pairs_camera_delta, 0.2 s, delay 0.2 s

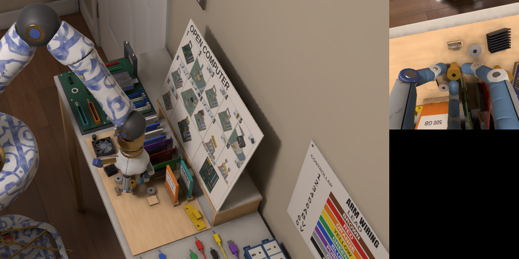R -171 144 1748, -7 62 78, 28 -74 61, 28, tips 0 -22 147, 19 11 146, -19 10 146. Base. Camera 1516, 6 -62 -78

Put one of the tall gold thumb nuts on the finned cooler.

position x=+0 y=+1 z=+0 rotation rx=+0.0 ry=+0.0 rz=+0.0 grip=-9 thumb thumb_x=+0 thumb_y=+5 thumb_z=-1 index index_x=-4 index_y=-2 index_z=+0 middle middle_x=+4 middle_y=-2 middle_z=+0 | base forward=+0 left=+0 turn_left=+0.0
